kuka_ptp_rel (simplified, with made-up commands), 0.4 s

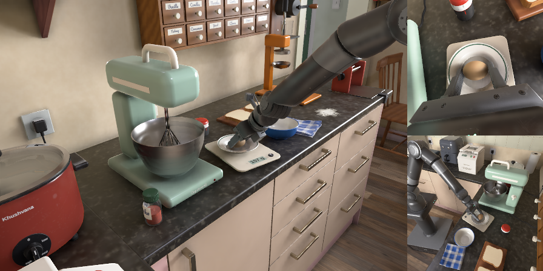R joints -17 26 -29 113 42 4 154, 695 -115 47, 63 -22 -74, -34 -94 0, 55. Camera 275 722 510, 50 -75 -43, -84 -54 -4

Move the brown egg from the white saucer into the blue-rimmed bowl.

PTP_REL {A1 -1.25, A2 -0.41, A3 -1.82, A4 -0.25, A5 -0.26, A6 1.14, A7 0.23}
GRIP(52.6)
